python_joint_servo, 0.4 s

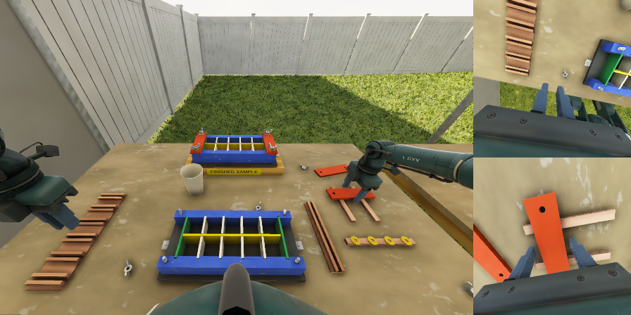R joints 88 51 -117 57 -74 66 -90, 536 -467 30, 1 0 -100, -100 -4 -1, 66. L joints 113 93 -101 131 -83 100 39, 297 369 215, 0 0 -100, -1 -100 0, 17. Torso joints 458. Base. Head 0 38. Camera 116 0 535, 79 0 -62, 0 -100 0
right.servo_j([1.543, 0.896, -2.040, 0.991, -1.297, 1.150, -1.567])
right.gripper.move(0.066)
left.servo_j([1.979, 1.614, -1.765, 2.286, -1.443, 1.749, 0.676])
left.gripper.move(0.017)
torso.move(0.458)
base.move(0.000, 0.000, 0.000)
head.move(0.000, 0.663)

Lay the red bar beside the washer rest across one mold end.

right.servo_j([1.538, 0.894, -2.039, 0.989, -1.297, 1.145, -1.568])
